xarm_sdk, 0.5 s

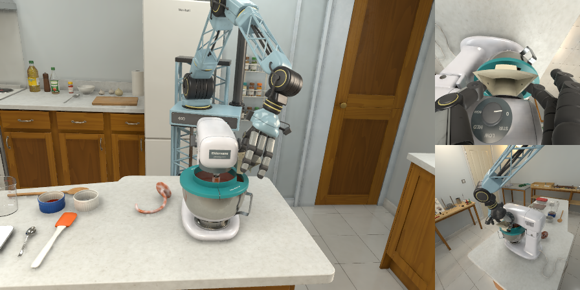R 688 278 268, 10 -36 -93, 96 28 -1, 68, tips 0 -51 175, 30 95 176, 0 40 177, -30 95 176. Camera 1677 272 675, -93 -9 -35, -12 99 6
arm.set_servo_cartesian([688.1, 277.8, 268.4, -179.7, 21.9, 106.3])
arm.set_gripper_position(379)
arm.move_thumb(0.0, -51.4, 175.1)
arm.move_index(30.3, 95.3, 175.6)
arm.move_middle(0.0, 39.8, 177.1)
arm.move_ring(-30.3, 95.2, 176.3)

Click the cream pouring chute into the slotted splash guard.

arm.set_servo_cartesian([693.1, 278.9, 241.4, -180.0, 20.9, 106.1])
arm.set_gripper_position(296)
arm.move_thumb(0.0, -6.3, 162.3)
arm.move_index(30.3, 95.3, 175.3)
arm.move_middle(0.0, -20.5, 148.2)
arm.move_ring(-30.3, 95.1, 176.4)
